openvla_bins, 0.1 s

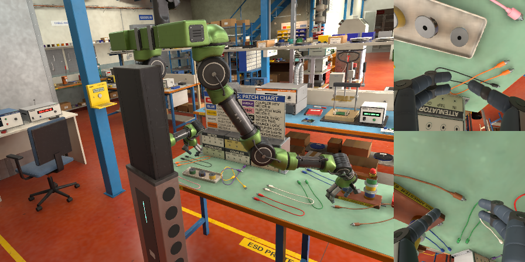R 668 312 1280, 0 83 56, -95 17 -25, 67, tips 0 -42 142, 12 41 143, -12 41 143. L -21 156 1777, 19 81 55, -91 -7 41, 26, tips 0 22 129, 12 -21 131, -12 -21 131. Base. Camera 838, -9 -94 -33

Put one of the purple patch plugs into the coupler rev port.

128 127 128 128 128 128 134 128 128 128 128 128 128 128 128 128 128 128 128 128 128 128 53 128 128 128 128 128 128 128 128 128 128 128 128
